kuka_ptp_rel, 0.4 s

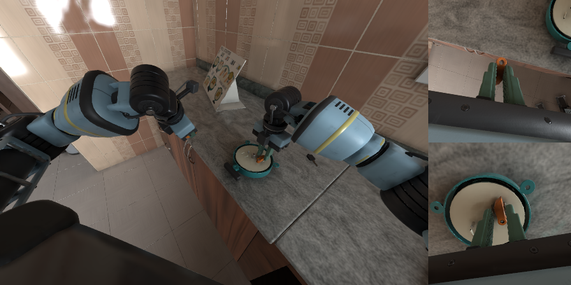R joints 107 11 -75 71 -103 99 97, 579 -43 58, 1 0 -100, -63 -78 -1, 20. L joints 104 50 -63 124 -116 95 28, 514 208 154, 52 -5 -85, -55 -79 -28, 12. Torso joints 414. Base. Head 17 43. Camera 189 25 445, 70 22 -68, 30 -95 0

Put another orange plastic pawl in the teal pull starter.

R: PTP_REL {A1 3.97, A2 3.89, A3 1.36, A4 8.12, A5 -0.32, A6 0.98, A7 -4.78}
R: GRIP(28.1)
L: PTP_REL {A1 -0.44, A2 -4.64, A3 -0.62, A4 -3.23, A5 -0.86, A6 -0.82, A7 1.06}
L: GRIP(0.0)
